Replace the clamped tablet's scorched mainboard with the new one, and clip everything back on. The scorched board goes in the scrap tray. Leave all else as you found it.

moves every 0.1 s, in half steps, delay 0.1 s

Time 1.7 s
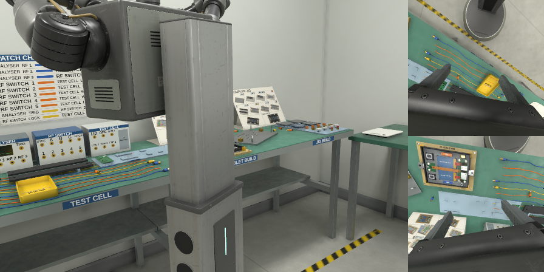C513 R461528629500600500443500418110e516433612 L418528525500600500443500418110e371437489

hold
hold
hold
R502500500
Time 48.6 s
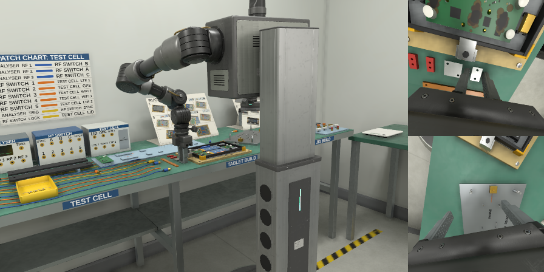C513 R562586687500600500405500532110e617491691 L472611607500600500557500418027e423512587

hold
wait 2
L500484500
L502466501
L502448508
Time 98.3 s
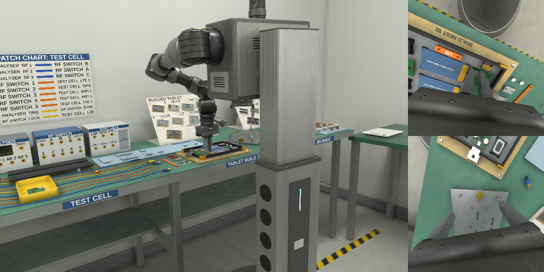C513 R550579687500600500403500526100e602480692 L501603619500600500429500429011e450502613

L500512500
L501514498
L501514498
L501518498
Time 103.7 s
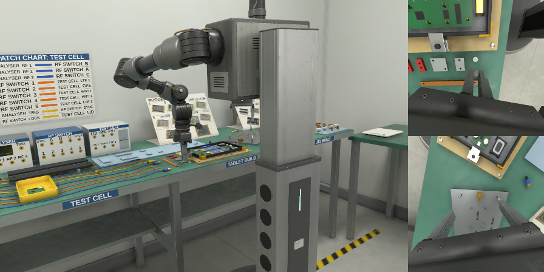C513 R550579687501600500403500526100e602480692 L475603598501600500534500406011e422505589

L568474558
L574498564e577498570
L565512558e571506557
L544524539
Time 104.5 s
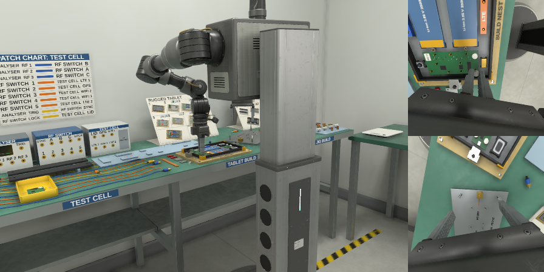C513 R550579687500600500403500526100e602480692 L494602614500600500534500406011e440504606

hold
L500502500
L500506500
L500508500
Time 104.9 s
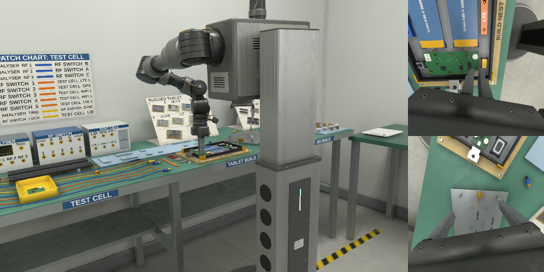C513 R550579687500600500403500526100e602480692 L494602614500600500534500406011e440504606

L500510500
L500512500
L500512500
L500514500
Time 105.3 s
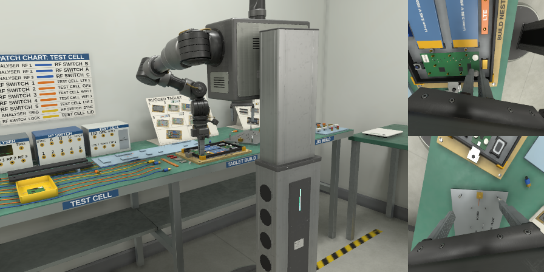C513 R550579687500600500403500526100e602480692 L494604614500600500534500406011e440506606

L500514500
L500518500
hold
L500506500
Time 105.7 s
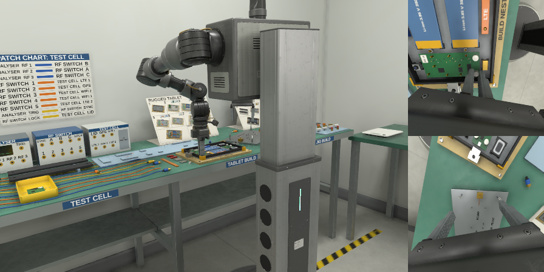C513 R550579687500600500403500526100e602480692 L493605614500600500534500406011e440507606

L500498500
L500496500
hold
hold
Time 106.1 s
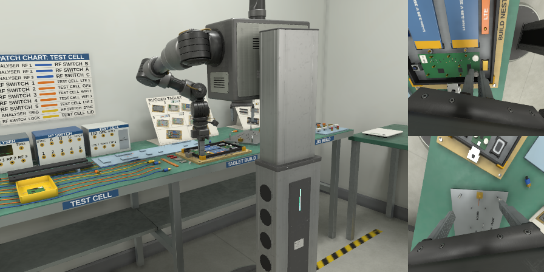C513 R550579687500600500403500526100e602480692 L493605614500600500534500406011e440507606

L501500498
hold
hold
hold
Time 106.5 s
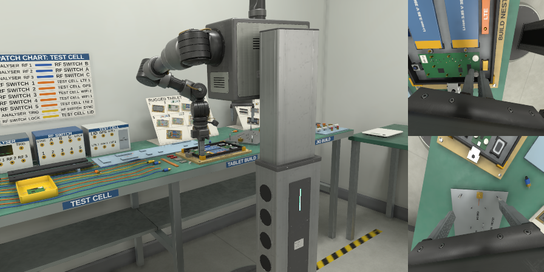C513 R550579687500600500403500526100e602480692 L493605614500600500534500406011e441507606

L501500498500500500510
L501500498500500500506
hold
hold
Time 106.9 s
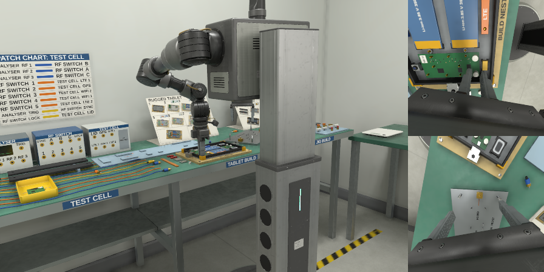C513 R550579687500600500403500526100e602480692 L494605614500600500534500406021e441507606

L499494502
L499478502500498500500
L493464496500494500500
L481458481500488500500
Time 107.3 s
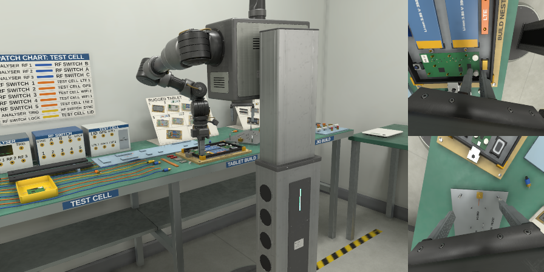C513 R550579687500600500403500526100e602480692 L494603614500600500534500406017e440506606

L464464464500482500504
L447482449500478500500
L442508446500476500500
L455534459500480500500
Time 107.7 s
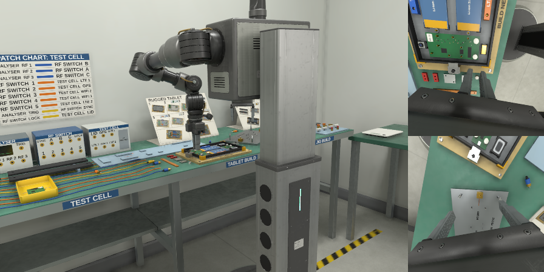C513 R550579687500600500403500526100e602480692 L486596607500600500546500411019e432500601

L472546473498484499500
L488542488499490502500
L498530496499494502500
hold
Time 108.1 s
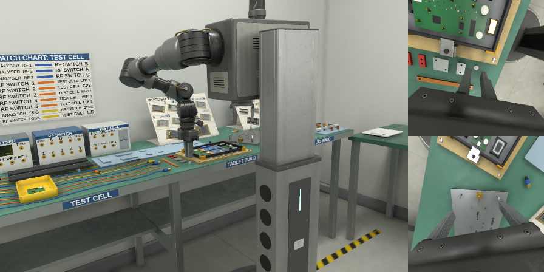C513 R550579687500600500403500526100e602480692 L479604601500600500556500417021e426507593

L500504500
hold
hold
L500512500
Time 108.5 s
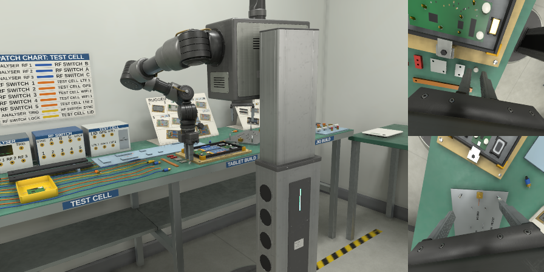C513 R550579687500600500403500526100e602480692 L480606601500600500557500418021e426509593

L500524500
L498524499
L498514499
L500506500
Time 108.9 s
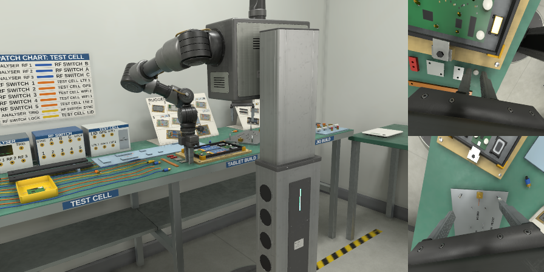C513 R550579687500600500403500526100e602480692 L479610601500600499557500418021e426512592

hold
hold
L500500500501500498479
hold
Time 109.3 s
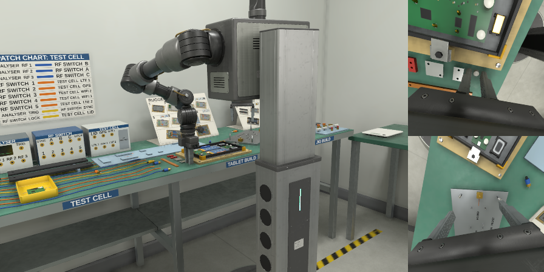C513 R550579687500600500403500526100e602480692 L479611601500600500557500418021e426513592

hold
hold
hold
hold
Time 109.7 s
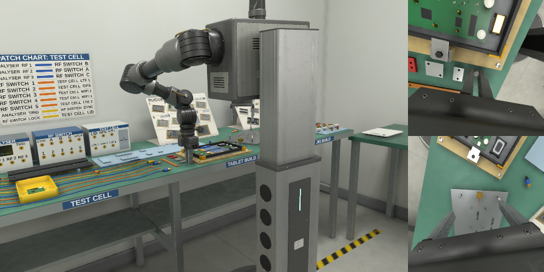C513 R550579687500600500403500526100e602480692 L479611601500600500557500418011e426513591

hold
hold
L500482500
L501462503e504462516
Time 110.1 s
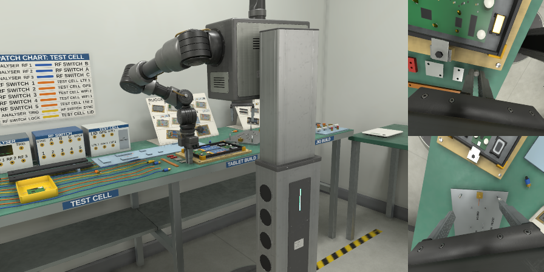C513 R550579687500600500403500526100e602480692 L479611601500600500557500418011e426513591

L501442514e502446520
L500436531
L497450559
L495472586
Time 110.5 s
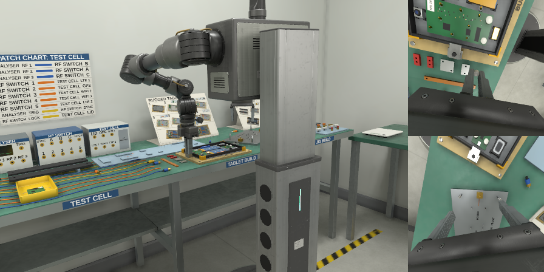C513 R550579687500600500403500526100e602480692 L479599605500600500557500418011e426503594

L494490602
L495498607
L494508597
L495516581502500501500
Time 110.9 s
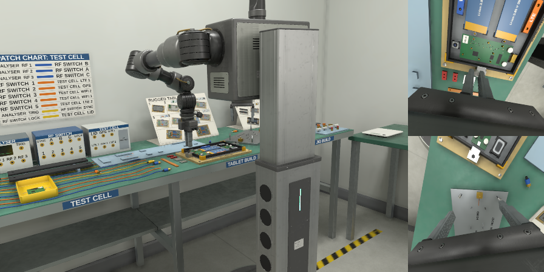C513 R550579687500600500403500526100e602480692 L478597627501600499557499418011e431498600

L497526547
L498532518
L499522502
hold
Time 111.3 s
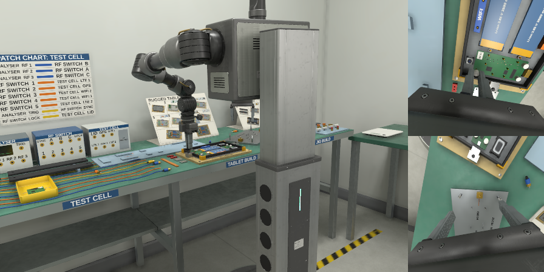C513 R550579687500600500403500526100e602480692 L478602636500600500557500418011e436501604

hold
L500500500
hold
L500502500
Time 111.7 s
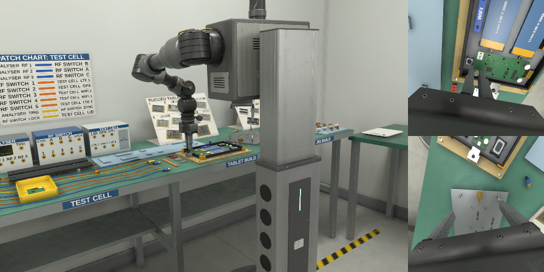C513 R550579687500600500403500526100e602480692 L478602636500600500557500418011e436502604

L500506500
L500508500
L500510500
L500510500
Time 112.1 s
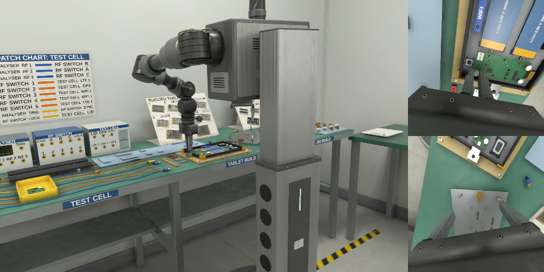C513 R550579687500600500403500526100e602480692 L478604636500600500557500418011e436503604

L500512500
L500514500
L500516500
L500518500
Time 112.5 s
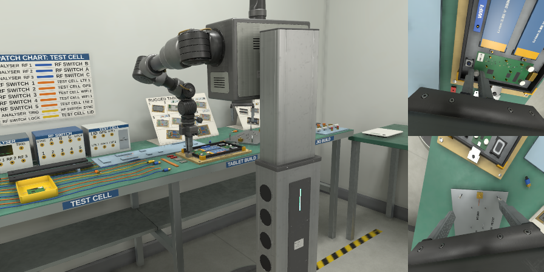C513 R550579687500600500403500526100e602480692 L478605636500600500557500418011e437504604

hold
L500508500
L500498500
hold
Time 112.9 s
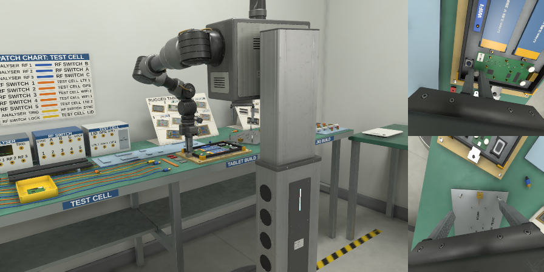C513 R550579687500600500403500526100e602480692 L478605636500600500557500418011e437504604

L500496500
hold
hold
L500500500
hold
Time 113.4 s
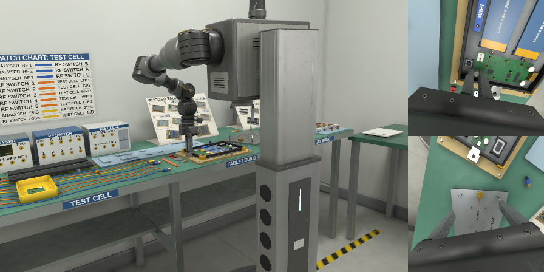C513 R550579687500600500403500526100e602480692 L478605636500600500557500418011e437504604

hold
hold
L500500500500500500510
L500500500500500500506
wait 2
L501498498
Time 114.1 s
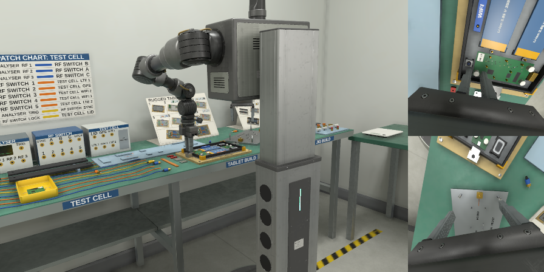C513 R550579687500600500403500526100e602480692 L478605636500600500557500418017e437504604

L501486498
L500470500
L497460486
L492458463500500500514
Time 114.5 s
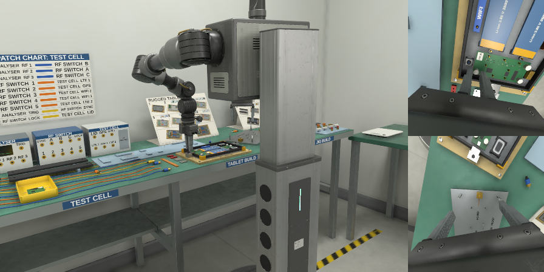C513 R550579687500600500403500526100e602480692 L478602636500600500557500418017e436502604

L487470436
L483484417
L482500407
L484510408
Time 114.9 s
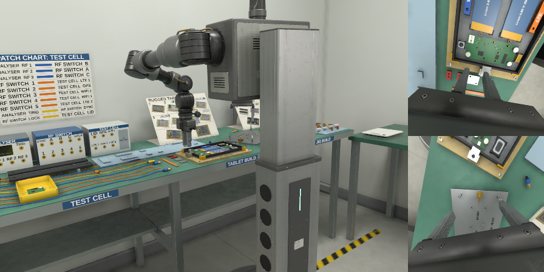C513 R550579687500600500403500526100e602480692 L475596624500600501557501418031e428498598

L486528426
L491546453
L496548476
L498538492
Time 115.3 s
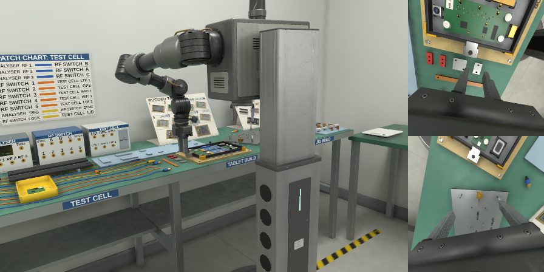C513 R550579687500600500403500526100e602480692 L472601608500600501557500418031e422504590

L500520500
L500508500
hold
hold
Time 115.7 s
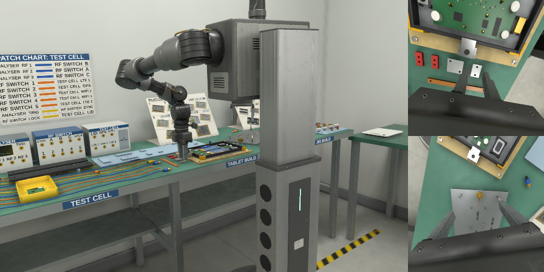C513 R550579687500600500403500526100e602480692 L472607607500600500557500418031e422508588

L500512500
L500522500
L500522500
L500512500
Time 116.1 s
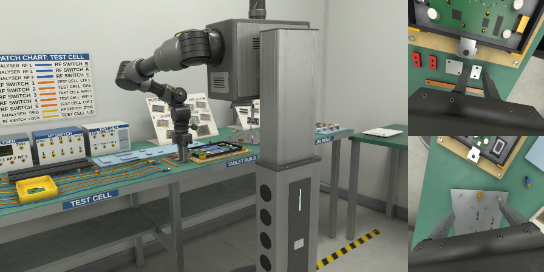C513 R550579687500600500403500526100e602480692 L472609607500600500557500418031e422510588

hold
L500502500
L500502500499500502469
L500500500
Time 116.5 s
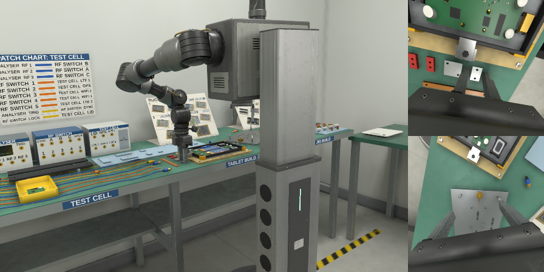C513 R550579687500600500403500526100e602480692 L472611607500600500557500418031e422511588

L500498500500500500500
hold
L500500500
hold
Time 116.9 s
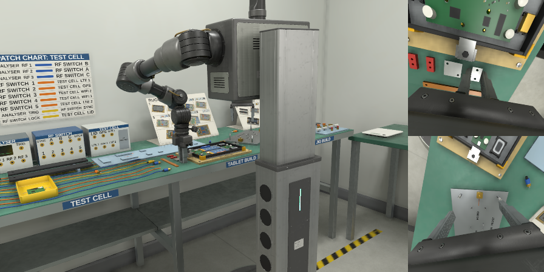C513 R550579687500600500403500526100e602480692 L472611607500600500557500418021e423511588

hold
hold
L500482500
L502460501e498466511
L511440509e505450522
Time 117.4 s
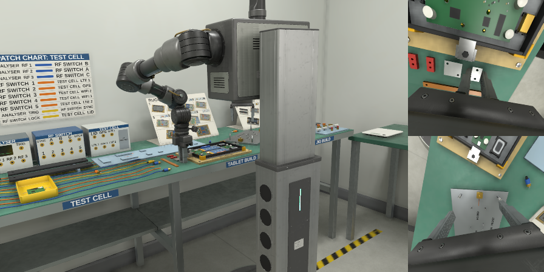C513 R550579687500600500403500526100e602480692 L472610607500600500557500418021e423510588

L525434520
L550450540
L569474556
L571498560
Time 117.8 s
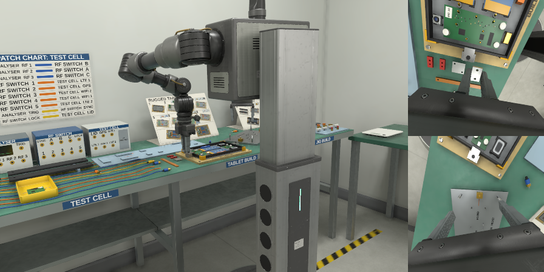C513 R550579687501600500403500526100e602480692 L478598612500600500557500418021e426501595

L562514552
L538528530
L514532511
L500522500
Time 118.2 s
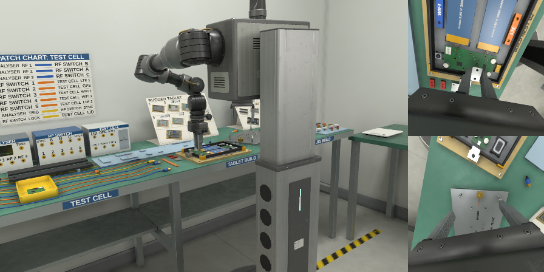C513 R550579687500600500403500526100e602480692 L490600622500600499557500418021e439504606

L498508499
hold
hold
L500502500
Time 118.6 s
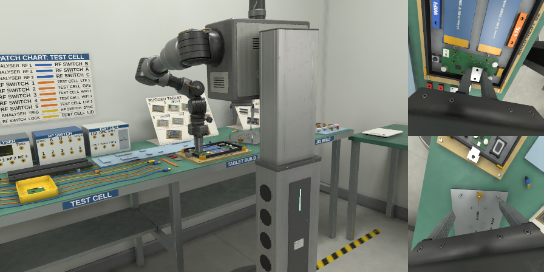C513 R550579687500600500403500526100e602480692 L490603622500600500557500418021e439506605

L500506500
L501508498
L500508500
L500510500
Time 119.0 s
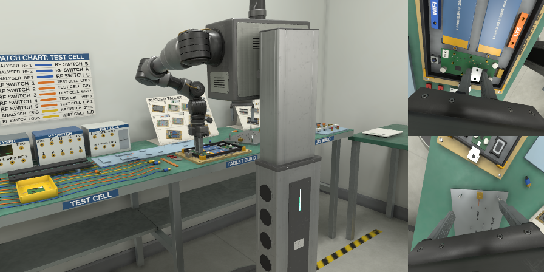C513 R550579687500600500403500526100e602480692 L490604622500600500557500418021e440507605

L500514500
L500516500
L500516500
L500516500
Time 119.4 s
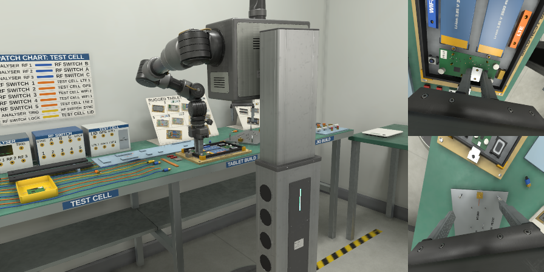C513 R550579687500600500403500526100e602480692 L490606622500600500557500418021e440508605

hold
L500508500
L500500500
L500498500
